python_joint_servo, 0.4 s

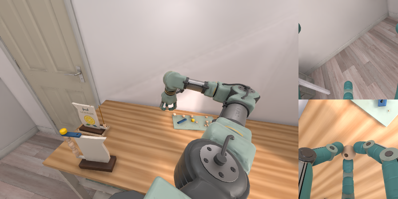R joints 97 103 -93 114 106 -107 -79, 303 -625 932, 17 -28 -95, -51 80 -33, 20, tips 0 -17 147, 16 9 146, -16 9 146. L joints 4 70 62 133 -138 106 -95, 379 487 1234, 97 4 -25, 6 -100 4, 142, tips 0 82 147, 71 -41 147, -71 -41 147. Torso joints 317. Base. Head -56 33. Camera 72 -74 1373, 47 -70 -54, -83 -56 0
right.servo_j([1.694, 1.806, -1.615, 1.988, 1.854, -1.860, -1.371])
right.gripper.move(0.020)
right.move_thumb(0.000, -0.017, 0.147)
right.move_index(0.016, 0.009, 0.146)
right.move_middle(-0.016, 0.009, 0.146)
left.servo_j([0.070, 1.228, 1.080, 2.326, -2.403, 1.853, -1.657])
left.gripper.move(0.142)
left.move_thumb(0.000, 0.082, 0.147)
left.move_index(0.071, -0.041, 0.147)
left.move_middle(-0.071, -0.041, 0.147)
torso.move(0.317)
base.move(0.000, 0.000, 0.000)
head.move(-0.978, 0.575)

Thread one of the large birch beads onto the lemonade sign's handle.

right.servo_j([1.677, 1.565, -1.499, 2.026, 1.992, -2.008, -1.216])
right.gripper.move(0.005)
right.move_thumb(0.000, -0.014, 0.145)
right.move_index(0.011, 0.006, 0.145)
right.move_middle(-0.012, 0.007, 0.145)
left.servo_j([0.070, 1.227, 1.082, 2.327, -2.403, 1.854, -1.658])
